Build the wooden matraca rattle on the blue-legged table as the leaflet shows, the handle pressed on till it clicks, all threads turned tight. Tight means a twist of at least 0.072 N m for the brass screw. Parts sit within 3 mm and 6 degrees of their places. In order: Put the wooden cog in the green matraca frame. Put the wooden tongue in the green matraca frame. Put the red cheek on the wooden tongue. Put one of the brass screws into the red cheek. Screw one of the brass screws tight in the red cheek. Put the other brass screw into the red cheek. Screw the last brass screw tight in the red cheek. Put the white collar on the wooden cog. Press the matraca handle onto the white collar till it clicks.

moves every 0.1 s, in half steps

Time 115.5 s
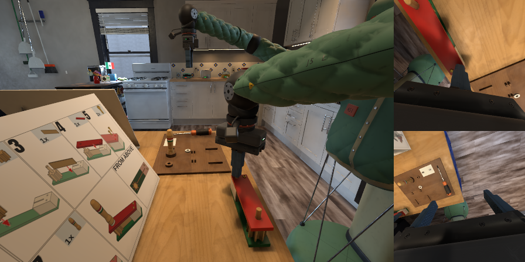C520 R492502478500600500505500600110e590467555 L527568347499600500428499570000e591483242

L502508500498612500500e486522502
L502508500500614500500e488522502
L502508500500614498500e488522500
L504508500500614500500e486522504
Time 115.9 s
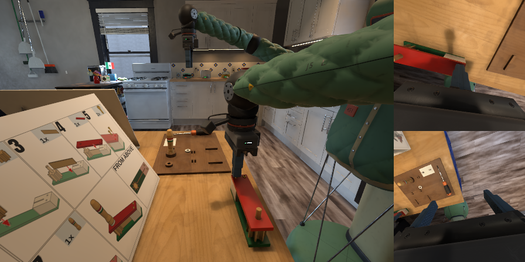C520 R492502478500600500505500600110e590468555 L527568347499600500500500600000e591486241

L504508500500616500500e488520502
L504508500500614500500e488520502
L504508500498614500500e486520504
L504508500498614500500e486520504
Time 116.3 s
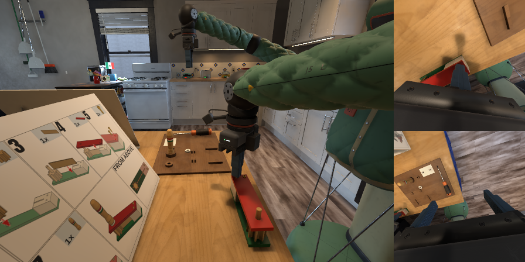C520 R492502478500600500505500600110e590467555 L527568347499600500566500575000e591489240

L504508500500614500500e486522506
L504508500500614498500e488520502
L504508500498614500500e488520502
L504508500498616500500e488520502
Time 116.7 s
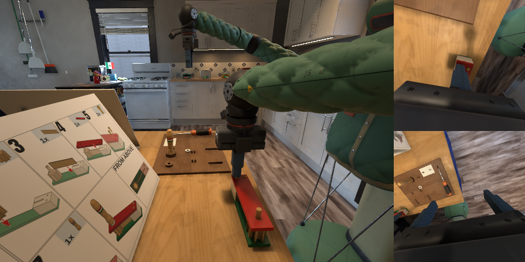C520 R492502478500600500505500600110e591467555 L527568348499600500600501494000e590492240

L504508500500614500500e488516506
L504508500500616498500e488516504
L504510500498612498500e488516502
L504510500498614500500e488518504
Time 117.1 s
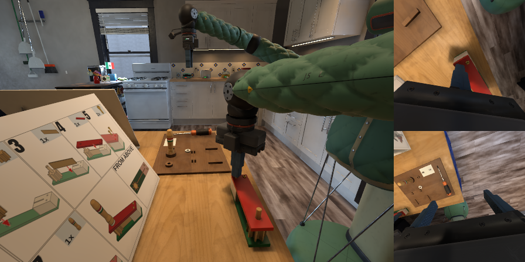C520 R492502478500600500505500600110e591467555 L527568348499600500565500424000e590494239

L502510500500616500500e490518502
L502510500500616500500e490518502
L502508498500614500500e492518500
L502510498498612500500e490518502
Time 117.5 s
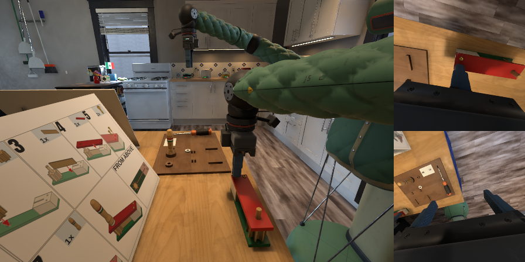C520 R492502478500600500505500600110e590467555 L527568348499600500489500401000e590496239

L502510500498614500500e488516504
L502510500498612500500e488516504
L502510500500580498500e488514506
L502510500500536498500
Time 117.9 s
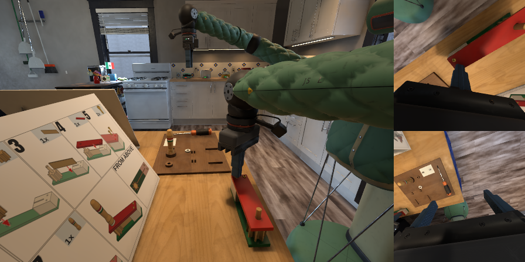C520 R492502478500600500505500600110e590467555 L527568348499600500427500432000e590498239

hold
hold
L502500500
L502490500500494500500
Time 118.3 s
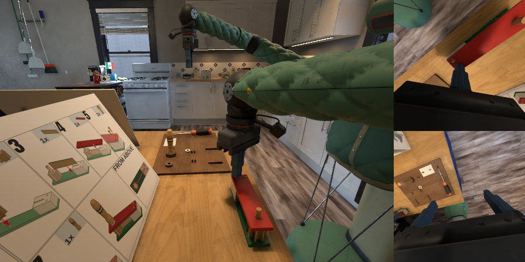C520 R492502478500600500505500600110e590468555 L527568348500600500424500435000e590498239

L502490500500456500500
L504490500500414502500e496492504
L504496500500394502500e496490504
L504496502500390500500e492490508
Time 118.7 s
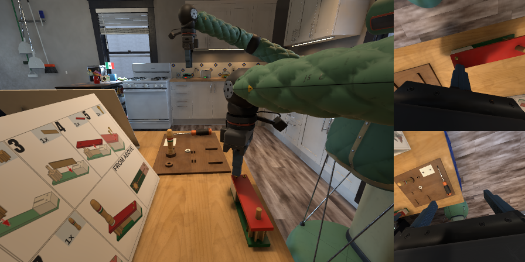C520 R492502478500600500505500600110e591467555 L527567347499600500457500410000e590496238

L502498502500388500500e490490510
L500496500500388500500
L502498500500390500500e494490506
L502498500500388500500
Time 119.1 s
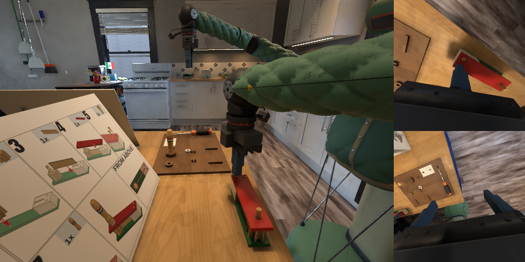C520 R492502478500600500505500600110e591467555 L527567347500600500544500410000e590494239

L502496502500388500500e492490508
L502496502500390500500e492490508
L502498500500390500500e492488510
L502498500500390500500
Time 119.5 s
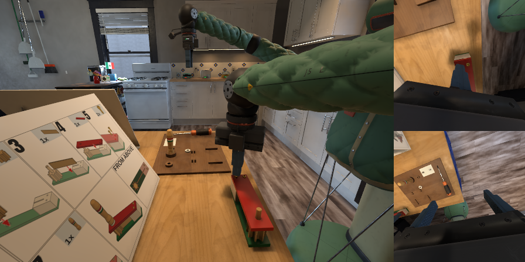C520 R492502478500600500505500600110e591467555 L527567347500600500595500470000e591491240

L502496500500386500500e492488510
L502496500500388500500
L502498502500388500500e492486510
L502498502500388500500
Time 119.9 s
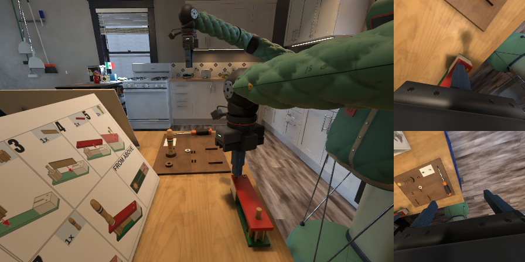C520 R492502478500600500505500600110e591467555 L527567347500600500592500539000e591489240

L502496502500386502500e492486510
L502498500500390500500
L502498500500388500500e492484512
L502498500502388500500
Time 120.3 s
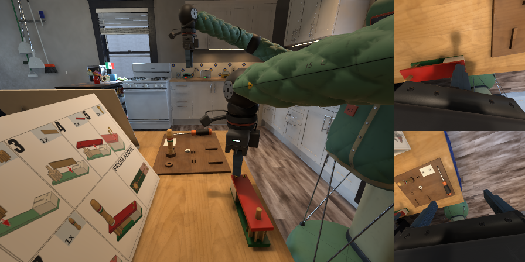C520 R492502478500600500505500600110e591467555 L527567347500600500535500594000e591486241

L502496502500388502500e494484510
L502496500500388500500
L502496500500388500500e492482514
L502498500502388500500
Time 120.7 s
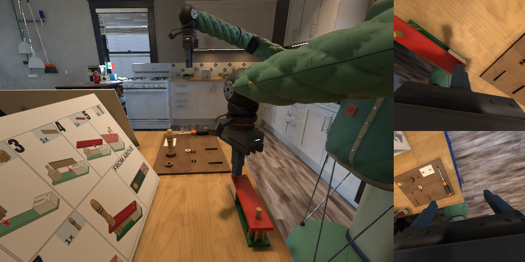C520 R492502478500600500505500600110e591468555 L527567347500600500447500585000e592483242

L502498502502386500500e492482514
L502498500500388500500
L502498500500390500500e490480516
L502502502500388500500
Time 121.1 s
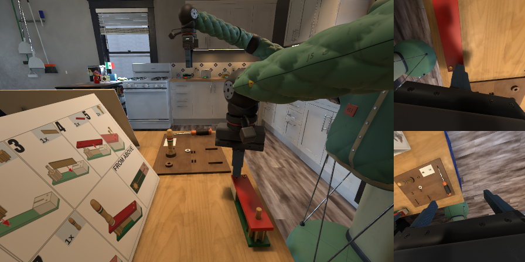C520 R492502478500600500505500600110e591467555 L527568347500600500404500529000e592479244

L502502502500410500500
L502504500500452500500
L502504500500506502500e490502508
L502504500500564502500e488510506
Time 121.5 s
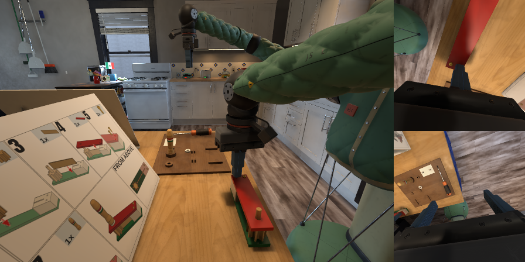C520 R492502478500600500505500600110e591467555 L527568347500600500402500482000e592477244

L502506500500602500500
L502506500500614500500e486526500
L502506500498616500500
L502506500498614500500e486520502
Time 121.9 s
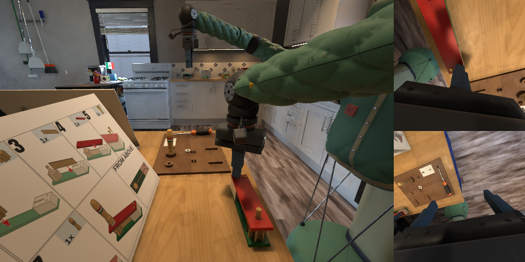C520 R492502478500600500505500600110e590468555 L527568347499600500416499555000e592481243

L502506500500616500500
L502506500500616500500e486524502
L504506500500612500500
L504506502498612500500e486518504
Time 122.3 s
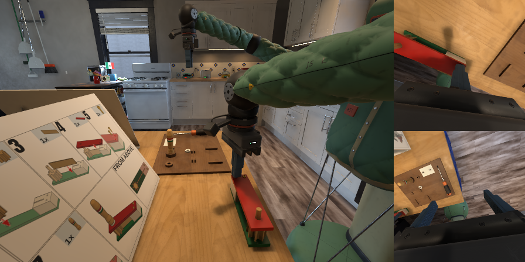C520 R492502478500600500505500600110e590467555 L527568347499600500472500596000e591484242

L504506502498616500500
L504506502498616498500e484518504
L504506500500616498500
L504506500500616500500e488516504
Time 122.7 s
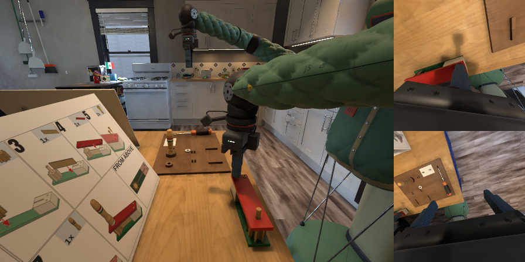C520 R492502478500600500505500600110e591467555 L527568347499600500559500581000e591488241

L504506500500614500500
L504506500498614500500e488516504
L504506500498616498500
L504506500498616498500e488514502
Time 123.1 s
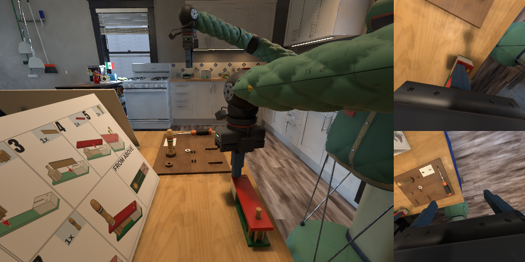C520 R492502478500600500505500600110e591468555 L527568348499600500599501513000e591490240

L504506500500616500500
L504506498500614500500e490516502
L504506498498614500500
L504506498498614500500e488514506
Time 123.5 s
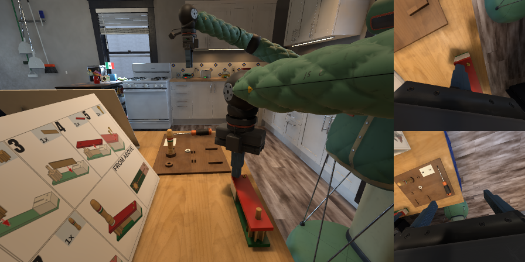C520 R492502478500600500505500600110e591467555 L527568348499600500578501437000e590493240

L504506498500614500500
L502506498500612500500e490516504
L502506498498616500500
L502506498498614500500e486514508
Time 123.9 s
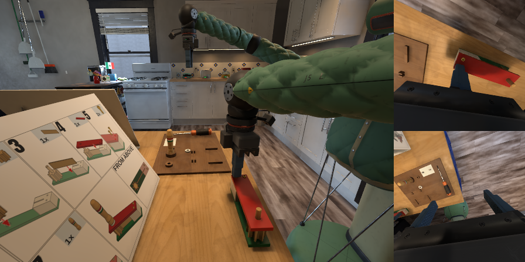C520 R492502478500600500505500600110e591467555 L527569348499600500508500400000e590495239

L502506498498614500500
L502506498498612500500e490516502
L502506498500610500500e492512502
L502506500500572500500
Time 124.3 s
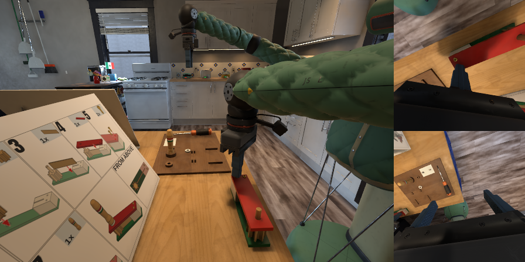C520 R492502478500600500505500600110e590467555 L527569348499600500434500425000e590497238

L502506500500532500500
hold
hold
L502498500
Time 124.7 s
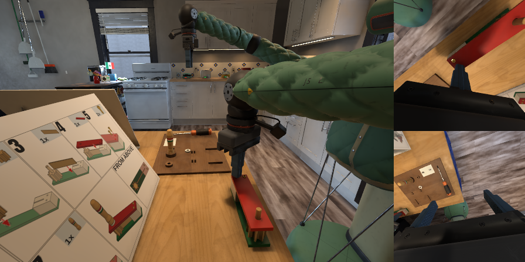C520 R492502478500600500505500600110e590467555 L527569348499600501425500434000e590497238

L502492500498494500500
L502490500500456500500
L504492500500416500500e494492506
L504496500500392500500e494490506
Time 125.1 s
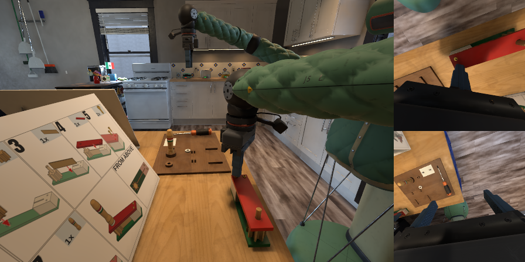C520 R492502478500600500505500600110e591467555 L528568347500600500456500410000e590496238

L502496502500388500500e492488508
L500496502500388500500
L500498500500390500500e492492508
L502500500500388500500
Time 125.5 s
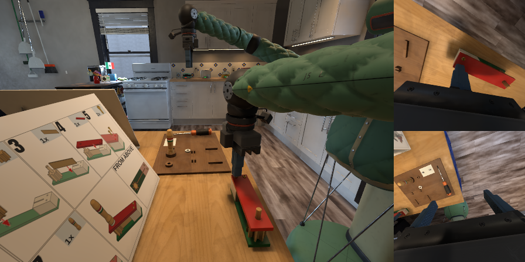C520 R492502478500600500505500600110e591467555 L527568347500600500526500404000e590494239

L502496500500390500500e492488510
L502496502500390500500
L502496502500386500500e492486510
L504498500500388500500
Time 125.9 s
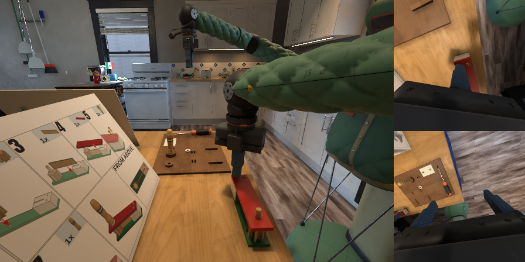C520 R492502478500600500505500600110e591467555 L527568347500600500592500461000e591492240

L502496500500388500500e492484512
L502498500500388500500
L502498502500388500500e492488508
L502496500500390500500
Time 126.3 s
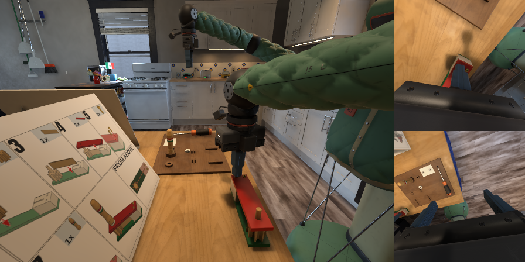C520 R492502478500600500505500600110e591467555 L527568347500600500595500531000e591489240

L502496500500390500500e492486512
L502498500500388500500
L502496502500386500500e492486510
L502496502500386500500
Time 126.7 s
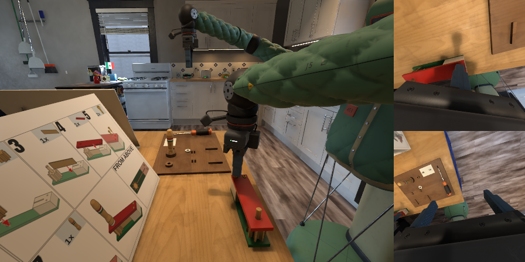C520 R492502478500600500505500600110e591467555 L527568347500600500543500590000e591486241

L502496502500390500500e492484512
L502498500500390500500
L502498500500388500500e492484512
L502498500502386502500
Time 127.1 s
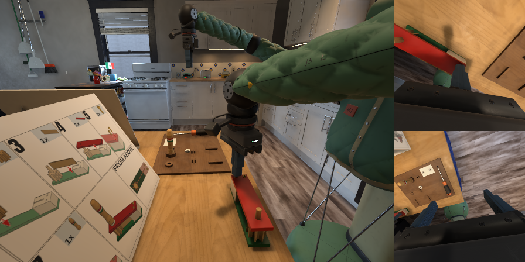C520 R492502478500600500505500600110e591467555 L527568347500600500455500589000e591483242

L502496502500388502500e494482510
L502498500500390500500e492480516
L502498502500388500500
L502500500502388500500e492484514
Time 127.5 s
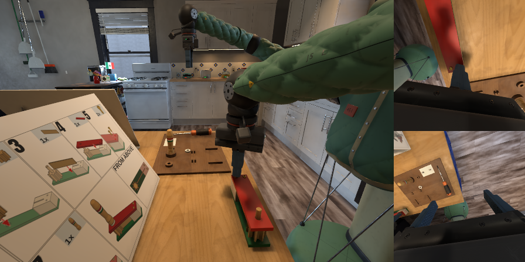C520 R492502478500600500505500600110e591468555 L528568347500600500405500530000e592479244

L502500500502388500500
L502500500500408500500
L502504502500450500500
L502504502500502500500e484530498
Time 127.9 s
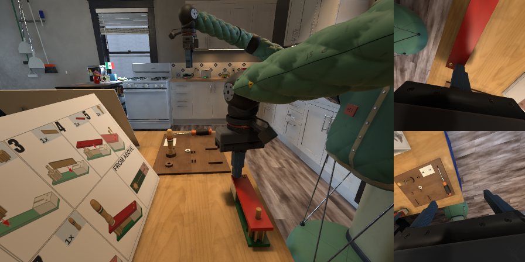C520 R492502478500600500505500600110e591467555 L527569347500600500402500479000e592476245

L502504500500548500500e484542492
L502506498500576500500
L502508500500596500500
L502508500500604500500e486522502
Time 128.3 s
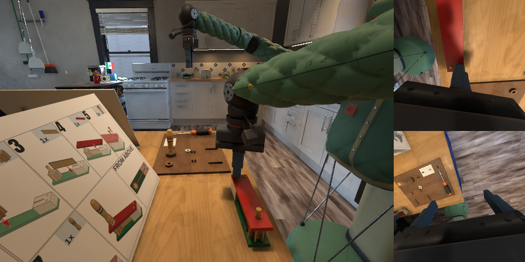C520 R492502478500600500505500600110e591467555 L527569347500600500406500534000e591483242

L502508500500612500500e488518504
L502508500500612500500e488520502
L502508500500614500500e488520502
L502508500500614500500e486518504
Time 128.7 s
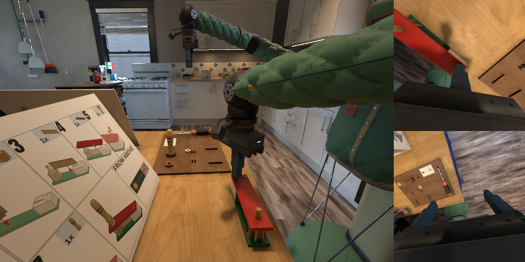C520 R492502478500600500505500600110e590467555 L527569347500600500458500591000e591485241

L502508500498616500500e486522502
L502508500498616500500e486522502
L502508502500616500500e488520502
L504508502500616500500e488520502
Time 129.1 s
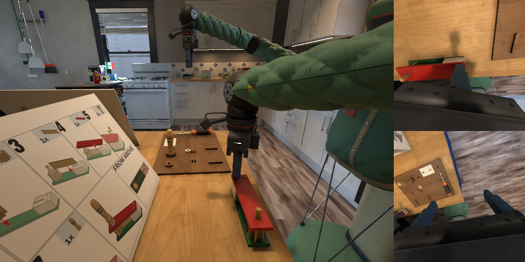C520 R492502478500600500505500600110e590468555 L527569347500600500528500596000e591488241

L504508502500616500500e488520502
L504508500500614500500e488518504
L504508500500616500500e490516502
L504508500498614500500
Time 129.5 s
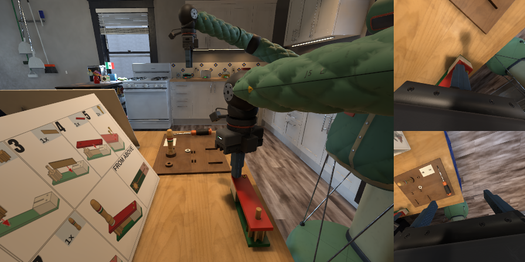C520 R492502478500600500505500600110e590467555 L527569347499600500594501535000e591491240

L504508500498612500500
L504508500500612498500e488518504
L504508500500616498500e488512506
L504508500498614500500e488514504
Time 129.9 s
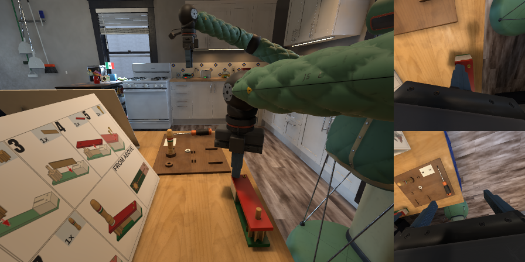C520 R492502478500600500505500600110e591468555 L527569348500600500594500466000e590493239

L504508500498612500500e488518502
L504508500500616500500e490518502
L504508498500614500500e492516502
L504508498498614500500e490518502
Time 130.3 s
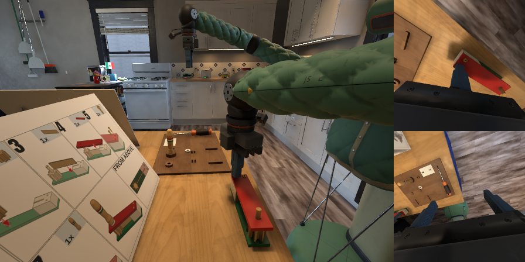C520 R492502478500600500505500600110e591467555 L527569348499600500531501405000e590495239

L504508498498614500500e488514506
L504508498498614500500e490512504
L504508498498616500500e488516506
L502508498498614498500e488518504
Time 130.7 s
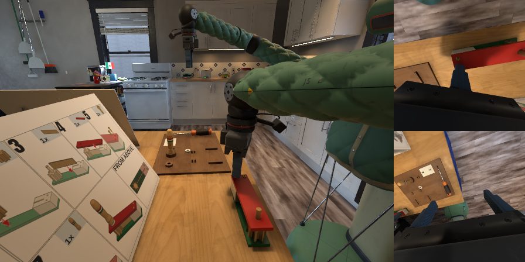C520 R492502478500600500505500600110e591467555 L527569348499600500452499412000e590497238

L502508498500602498500e490514504
L502508498500560500500e490510506
hold
hold
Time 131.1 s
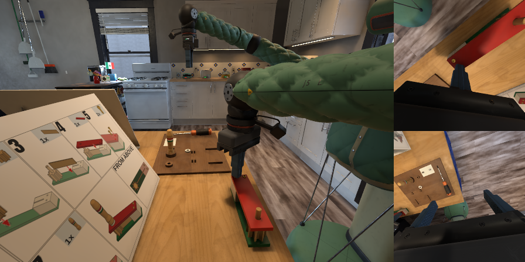C520 R492502478500600500505500600110e590467555 L527569348499600500425500434000e590498238

L502500498
L502492498500494500500
L502490498500456500500
L504492500500416500500e492492508
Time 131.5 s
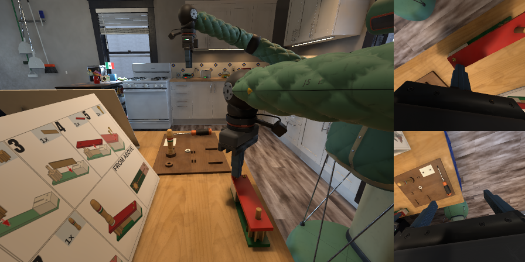C520 R492502478500600500505500600110e590468555 L527568347500600500440500420000e590498238

L504494502500392500500e492490508
L502496502500388500500
L502498502500388500500e490492510
L502498500500388500500
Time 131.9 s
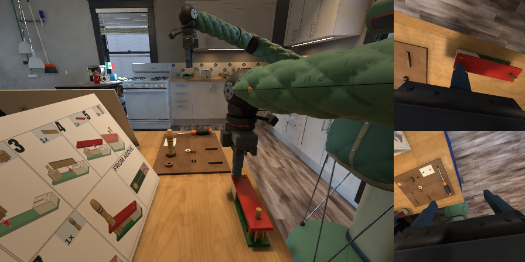C520 R492502478500600500505500600110e591467555 L527568347500600500515500401000e590496239

L502496500500390500500e492488510
L502496500500388500500
L502496502500390500500e490490510
L502498502500386500500
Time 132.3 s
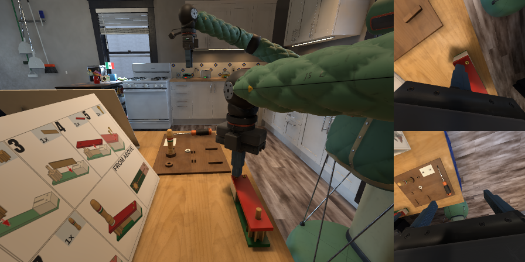C520 R492501478500600500505500600110e591467555 L528568347500600500582500443000e590494239

L500498502500388500500e490490510
L502498500500386500500
L502496500500390500500e494486508
L502498500500388500500
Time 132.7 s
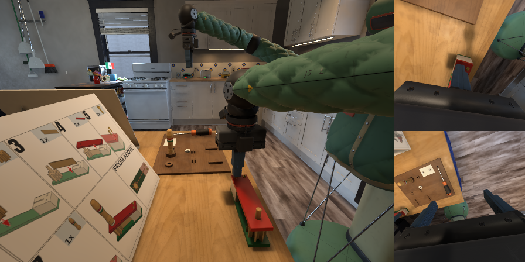C520 R492502478500600500505500600110e591467555 L527568347500600500599500510000e591492240

L502496502500388500500e492486510
L502498500500388500500
L502496500500388500500e492488510
L502498500502388500500
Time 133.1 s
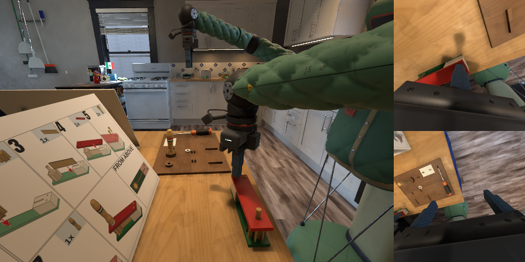C520 R492502478500600500505500600110e591467555 L527568347500600500552500585000e591489240

L502496502500388502500e492486510
L502498500500388500500e492484512
L502496502500388500500
L502498502500390500500e490488512
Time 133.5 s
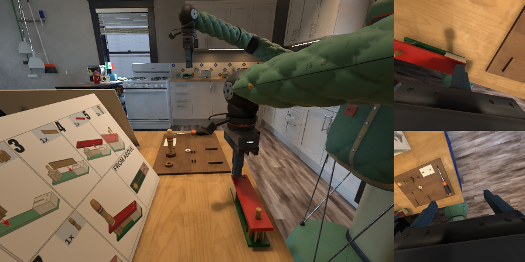C520 R492502478500600500505500600110e591467555 L527568347500600500475500597000e591486241

L502496502500388500500
L502496500502388500500e494484512
L502498500502388500500
L502498500500386502500e492484514
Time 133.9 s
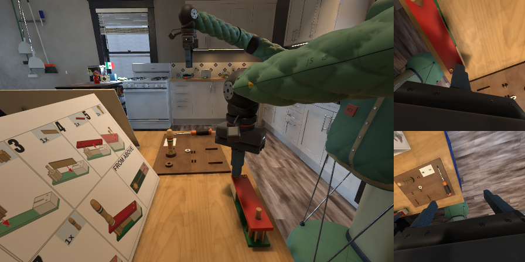C520 R492502478500600500505500600110e591467555 L527568347500600500418500558000e592482242

L502500500500386500500
L502500500500390500500e490484514
L502502500500408500500
L502504502500452500500
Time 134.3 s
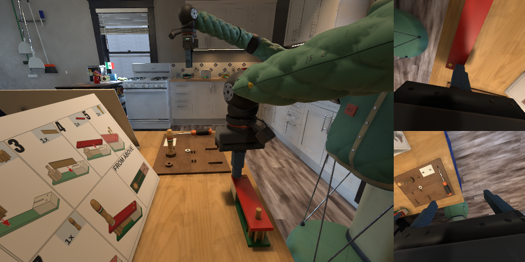C520 R492502478500600500505500600110e591467555 L527569347500600500402500480000e592479244

L502504502500506500500
L502504502500562500500e488512504
L502506500500598500500
L502506500500614500500e488522500
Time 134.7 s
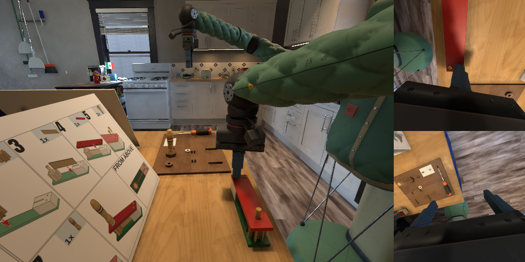C520 R492502478500600500505500600110e591468555 L527569347500600500403500525000e592481243

L502506500500612500500
L504506502500616500500e486520502
L504506502500616500500
L504506502500614500500e488518502
